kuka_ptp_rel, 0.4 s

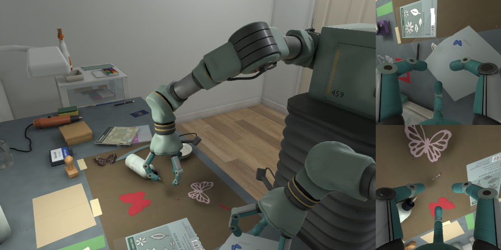R joints 103 -24 132 92 65 70 63, 535 -237 825, 3 14 -99, 82 57 11, 61, tips 0 -38 140, 33 19 140, -33 19 140. L joints 83 37 -103 121 -150 71 -81, 491 74 850, 40 -30 -86, -87 -43 -25, 49, tips 0 32 133, 28 -16 133, -28 -16 133. Torso joints 341. Camera 791 353 1325, -43 -78 -45, -88 48 -1

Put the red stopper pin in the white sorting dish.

R: PTP_REL {A1 2.34, A2 0.81, A3 8.00, A4 -0.37, A5 -2.61, A6 -9.10, A7 6.50}
R: GRIP(60.9)
L: PTP_REL {A1 0.05, A2 -0.01, A3 0.02, A4 0.03, A5 0.05, A6 0.03, A7 -0.01}
L: GRIP(49.1)
